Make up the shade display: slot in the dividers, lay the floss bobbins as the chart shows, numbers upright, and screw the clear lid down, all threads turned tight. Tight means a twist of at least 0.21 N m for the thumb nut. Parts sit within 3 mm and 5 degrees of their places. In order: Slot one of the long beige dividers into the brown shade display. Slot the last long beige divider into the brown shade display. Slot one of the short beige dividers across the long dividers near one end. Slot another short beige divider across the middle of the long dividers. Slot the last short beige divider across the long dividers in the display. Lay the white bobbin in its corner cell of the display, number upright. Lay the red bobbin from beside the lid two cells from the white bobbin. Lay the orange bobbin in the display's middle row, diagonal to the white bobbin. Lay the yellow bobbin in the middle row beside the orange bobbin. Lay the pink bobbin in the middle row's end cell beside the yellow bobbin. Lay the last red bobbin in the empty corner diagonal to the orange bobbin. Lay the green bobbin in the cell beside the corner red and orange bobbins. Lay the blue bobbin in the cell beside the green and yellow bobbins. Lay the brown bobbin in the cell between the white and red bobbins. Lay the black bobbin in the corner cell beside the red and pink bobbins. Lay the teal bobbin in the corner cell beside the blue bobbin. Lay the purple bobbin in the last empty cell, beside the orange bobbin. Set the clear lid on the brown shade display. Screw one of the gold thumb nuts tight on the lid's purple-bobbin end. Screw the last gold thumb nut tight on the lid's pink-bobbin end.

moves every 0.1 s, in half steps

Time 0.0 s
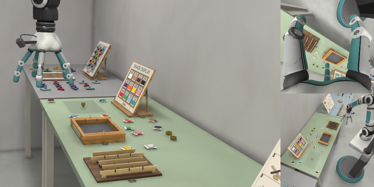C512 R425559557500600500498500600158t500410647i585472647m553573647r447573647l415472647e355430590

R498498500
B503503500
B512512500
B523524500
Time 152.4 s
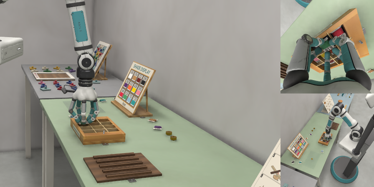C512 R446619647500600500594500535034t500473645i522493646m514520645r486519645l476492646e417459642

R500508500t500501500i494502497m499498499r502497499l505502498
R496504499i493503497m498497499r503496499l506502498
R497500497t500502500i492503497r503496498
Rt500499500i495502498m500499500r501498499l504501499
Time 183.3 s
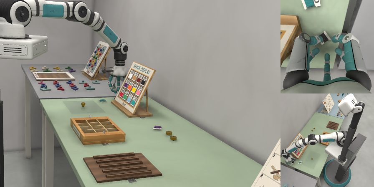C512 R476620812500600500550500586052t500466646i532490646m520528647r480528647l468490646e420507742

hold
hold
R497496497
Rt500499500l499500500
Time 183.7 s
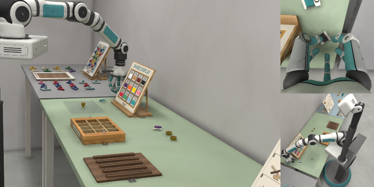C512 R476620812500600500550500586052t500466646i532490646m520528647r480528647l468490646e420508742

R493500494t500496500i504499500m502503500r498503500l496499500
R486506488t500494500i506498500m503505500r497505500l494498500
R484516488m503504500
R490528491
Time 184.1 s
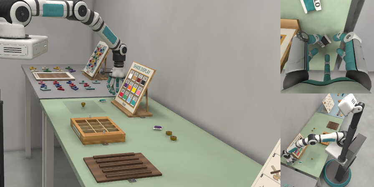C512 R474623811500600500550500586062t500461646i537488646m523532647r477532647l463488646e419506742

R497534495
R499532498
R499520498
R498508500
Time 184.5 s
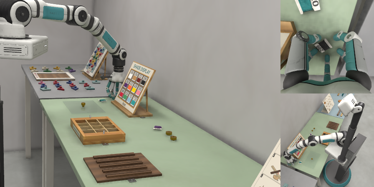C512 R474629811500600500550500586064t500460646i538488646m523532647r477532647l462488646e419512742

hold
R497498497
hold
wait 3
R497496497
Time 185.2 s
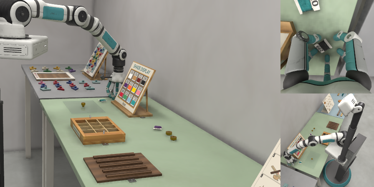C512 R474629811500600500550500586064t500460646i538488646m523532647r477532647l462488646e419513742

hold
hold
R497496495
hold
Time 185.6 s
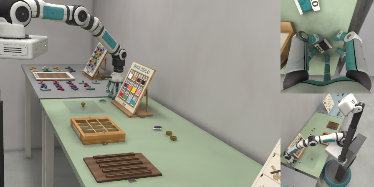C512 R474629811500600500550500586064t500460646i538488646m523532647r477532647l462488646e419512742

Rt500502500i498500500m498498500r501498500l501500500
Rt500505500i495502500m496495500r504495500l505501500
Rt500508500i492503500r505492500l508503500
Rt500505500i491503500m497495500r503495500l510503500
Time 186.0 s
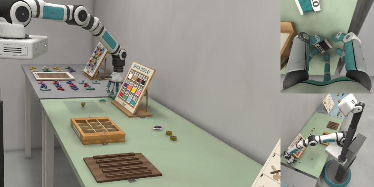C512 R474629810500600500550500586054t500465646i534489647m520529647r479528647l466489646e419512742

Rt500505500i495501500m497495500r503495500l504502500
Rt500504500i496501500m497496500r503497500l504501500
Rt500503499i496501498m497496498r504495498l504501498
Rt500501500i499501500m499498499r501499499l501500500
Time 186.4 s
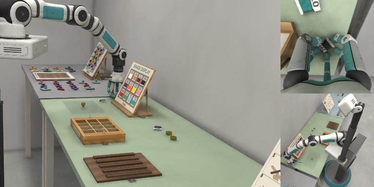C512 R474629810500600500550500586042t500470646i528491646m517524647r483523647l472491646e419512742

R498498501t500501500i499501500m498498499r501498499l501500500
R497498512t500504499i495502498m496495498r503495498l505502498
R495498521t500499500i500499500m500501500r500501500l499500500
R494496525t500502499i496501499m499498499r502498499l504501499
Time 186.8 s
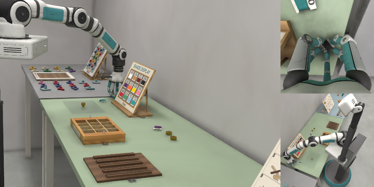C512 R474629813500600500550500586036t500472646i525492645m514521645r485520645l475492645e419516743

R494496523t500504499i495501499m498496499r503497499l505501499
Ri495502498m497495498
R498498501i496502498
Ri497501499m498497499r501497499
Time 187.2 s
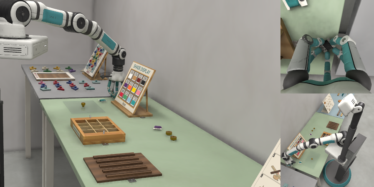C512 R473629817500600500550500586034t500474646i523492645m514520645r487520645l475492646e417521743

Rt500501500i498500500m499498500r500498500l503501499
Ri499500500m500499500r500499500l501501500
Rt500501500l501500500
Rt500500499i500500499m500500499r500501500l499500500
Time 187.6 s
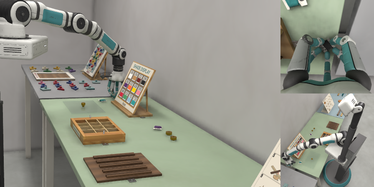C512 R473629817500600500550500586034t500473646i523492645m514520645r487519645l475492646e417521743

Rt500499500i501500500m501501500r499501500
Ri502499500l498500500
Rt500498500m501502500r499502500l498499500
Rt500496500i504499500m502503500r498503500l495498500
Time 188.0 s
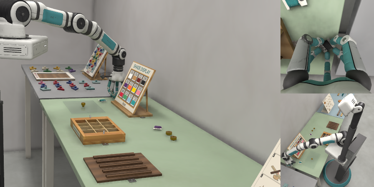C512 R473629817500600500550500586036t500472646i525492645m515521645r486520645l474492645e417521743

Rt500494500i506498500m504505500r496506500l493497500
Ri506498501m504505501r495506501l494498501
Ri505498501
R497492497t500499501i503499501m502503501
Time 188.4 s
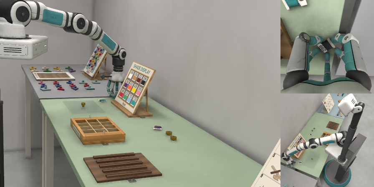C512 R473629817500600500550500586049t500466646i531490646m518526646r481526646l468489646e417521743

R497478497500506500500r498501501
R497466497500520500500
R497468497500550500500m501501500r499501500
R499476496500578500500
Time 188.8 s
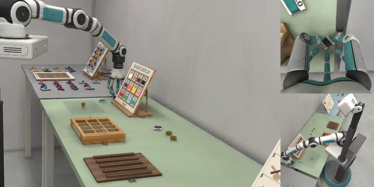C512 R473624817500600500565500576052t500466647i532490646m520528646r480527647l468489646e418516744

R499482496500592500500
R497484495500594500500
R499484496500596500500
R500484494500596500500
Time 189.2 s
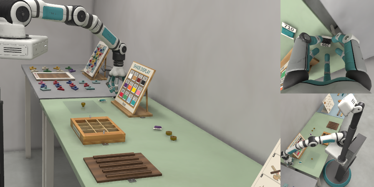C512 R473621817500600500597500525053t500466647i532490646m520528646r480528646l468489646e418512744

R502490490500594500500
R505492489500586500500
R505494487500568500500
R503496488500548500500
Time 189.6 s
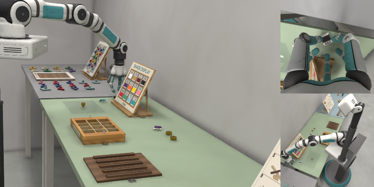C512 R475620815500600500590500456053t500466647i532490646m520528646r480528646l468489646e419510743

R500496492500524500500
hold
hold
R496502499500500498500
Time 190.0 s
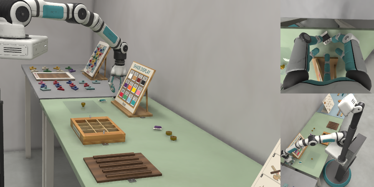C512 R475620814500600500585500447053t500466647i532490646m520528646r480528646l468489646e419510743

R493518502
R488536505
R489538503
R494530499
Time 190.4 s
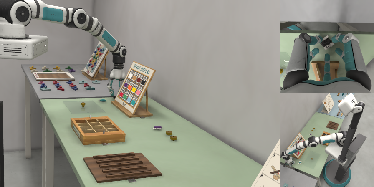C512 R474626815500600500585500447053t500466647i532490646m520528646r480528646l468489646e418516743

R497518497
R497510497
R497502497
hold
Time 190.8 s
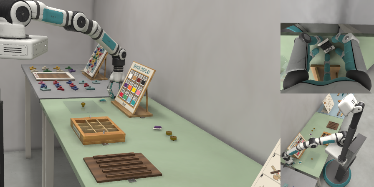C512 R474629815500600500585500447053t500466647i532490646m520528646r480528646l468489646e418520743

hold
Rt500502499i499500500m500499500r501499500l501500500
Rt500506499i496501500m498496500r503497500l504501500
Rt500505500
Rt500504500i496501500m497497500r502496500l504502500
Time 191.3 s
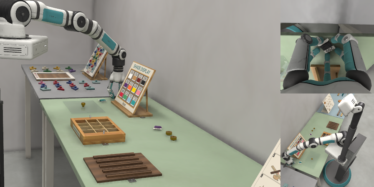C512 R474629815500600500585500447046t500470646i529490646m519526646r482526646l470490646e418519743

Rt500504500i496501500m497497500r502496500l504502500
Rt500499500i496501500m497496500r502496500l504502500
Ri496502500m501500500r500501500l504501500
Ri496502501m501501500r499501500l504501501
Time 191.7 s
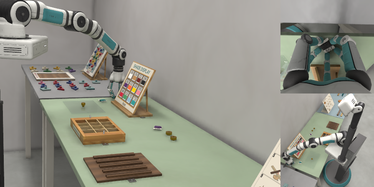C512 R474629815500600500585500447044t500470647i525492646m518524647r483524647l475492646e418519743

Ri496502500l504501500
Rt500502499i499500499m498498499r502498499l502500499
Rt500505498i495501496m495493497r505493497l506502496
Rt500506498i493502496m494492497r506492497l507502496
R499498498r504494497
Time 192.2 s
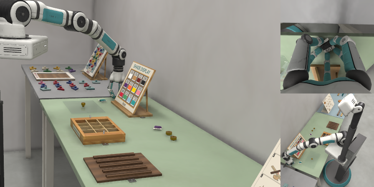C512 R474629815500600500585500447039t500472646i523493645m516522646r485522646l477493646e418519743

Rm497496498r502496498
Rm500497499r500497499l507502497
Rm500496499r501496499l506502498
hold
R497496497
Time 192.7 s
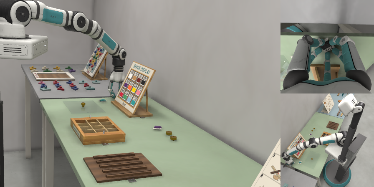C512 R474629816500600500585500447032t500476644i523492645m513520645r487520645l477492646e418520743

R497474497
R493448494500498500500
R479436486500496500500i495502498m500497499
R461442476500494500500
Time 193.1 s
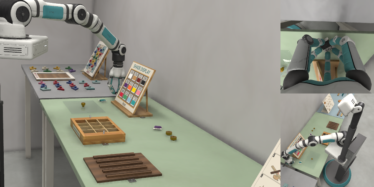C512 R472621815500600500585500448032t500475645i523492645m513520645r487520645l477492646e418507744

R450446469500492500500
R449462450500492500500
R448484427500490502500
R454496406500488502500
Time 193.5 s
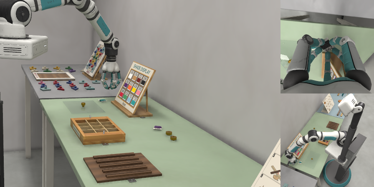C512 R462614804500600500589500453032t500475645i523492645m513520645r487520645l477492646e415485741

R471498385500486500500r500497499
R492498368498484500500
R507498359498482501500
R514498361498480501500
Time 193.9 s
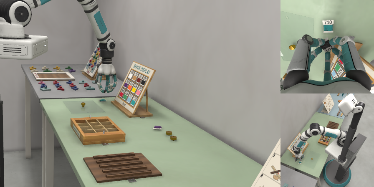C512 R459613778500600500593500464032t500475645i523492645m513520645r487520645l477492646e417470731

R516498364500478500500
R516498364500478500500
R516498362498478500500
R518498362498478500500
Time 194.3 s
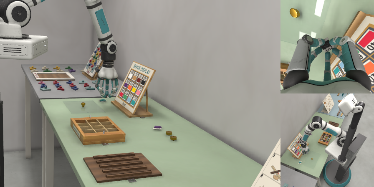C512 R462613752500600501598500478032t500475645i523492645m513520645r487520645l477492646e422462717

R518498364498478500500
R518498364498476500500
R516498364498476500500
R516498364498478500500
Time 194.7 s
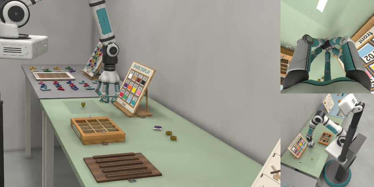C512 R467613719500600500600500497032t500475645i523492645m513520645r487520645l477492646e428458702

R518498364500478500500
R518498364500478500500
R518498362498478500500
R518498362498480500500
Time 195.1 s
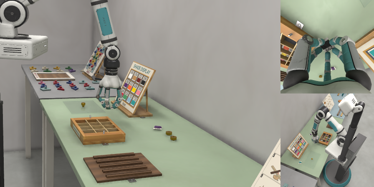C512 R471613690500600501599500514033t500475645i523492645m513520645r487520645l477492646e432456684

R518498364498480500500l505501498
R518498364498482500500i494501498
R518498364498484500500
R518500364498484500500
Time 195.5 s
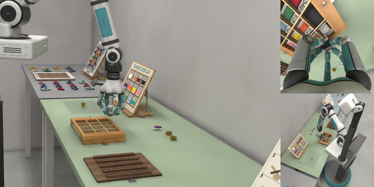C512 R474613661500600501596500527033t500475645i522492646m513520645r487520645l477492646e434457665

R520502365498486500500
R516506378498488500500m500498499
R511516414498492500500
R506524452
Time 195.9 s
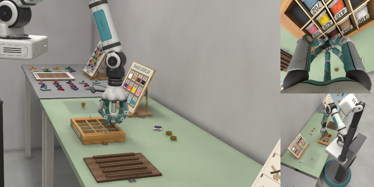C512 R478615638500600501594500535033t500475645i522492646m513520645r487520645l477492646e434462650

R502516482
hold
hold
hold
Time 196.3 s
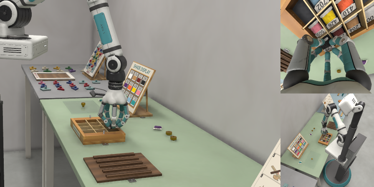C512 R478618634500600500594500535033t500475645i522492646m513520645r487520645l477492646e435464649

hold
hold
R500500502r500498499
hold
hold
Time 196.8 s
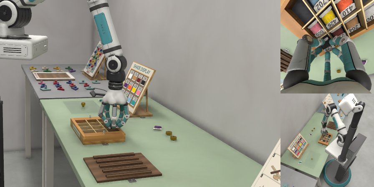C512 R479618634500600500594500535033t500475645i522492646m513520645r487520645l477492646e435464649

R500506500
R502514500500498500500
R500514500
R500508500
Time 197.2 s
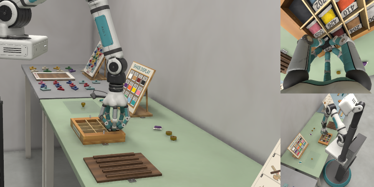C512 R479620634500600500593500536033t500475645i522492646m513520645r487520645l477492646e436466649

hold
R498500501
hold
hold
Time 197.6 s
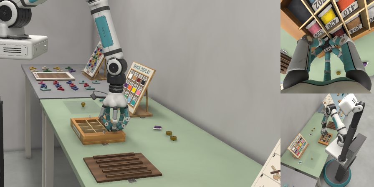C512 R479621635500600500593500536033t500475645i522492646m513520645r487520645l477492646e436467649

R497498497
hold
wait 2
Ri497501499m500499500r500499500l503501499
Rt500499500i499500500m500500501r500500501l501500500
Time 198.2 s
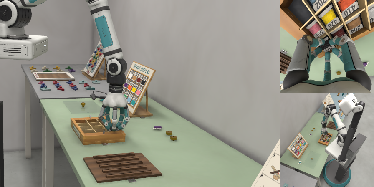C512 R479621634500600500593500536033t500475645i522492646m513520645r487520645l477492646e436466649

Ri501500500m500501500r500501500l499500500
Rm501501500r499501500
R496500499t500499500i501499500l498499500
Rt500498500i501499500m501502500r499502500
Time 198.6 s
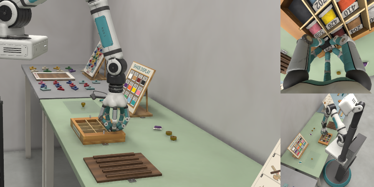C512 R479621634500600500593500536035t500474645i524492646m514521645r486521645l476492646e436466649

Rt500497500i503499500m502503500r498503500l496498500
Rt500498500l496498500
Rl496498500
Rl497499501
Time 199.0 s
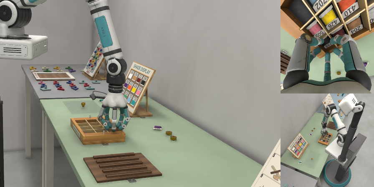C512 R479621634500600500593500536040t500471645i526491646m515523645r485523645l474491646e436466649

Rl497499501
hold
hold
hold
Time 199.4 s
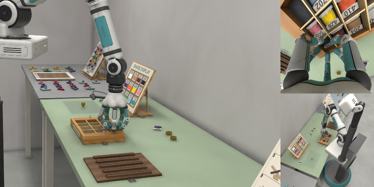C512 R479621634500600500593500536041t500471645i527491646m516524645r485524645l472490646e436466649

Rl498500501
Rl499500501
hold
hold
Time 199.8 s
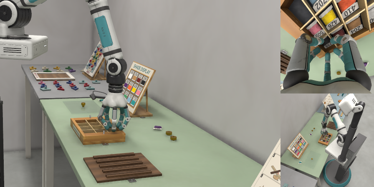C512 R479621634500600500593500536041t500471645i527491646m516524645r485524645l473490646e436466649

R499478506t500497501i504499500m502502500r498502500l494499501
R495460519500496500500t500496501i505499500m503503501r497503501l492498501
R489464559500488500500t500495501i505499500m504503501r496503501l495499500
R480482602500478500500t500497501l499500500
